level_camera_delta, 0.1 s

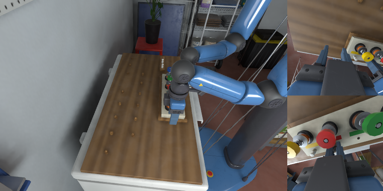R 200 582 625, 0 100 0, 21 0 98, 13. L 131 531 440, 0 100 0, 5 0 100, 44. Base. Camera 654, 2 69 73, 100 -2 0

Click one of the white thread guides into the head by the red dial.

R500505500500500500487 L500500500
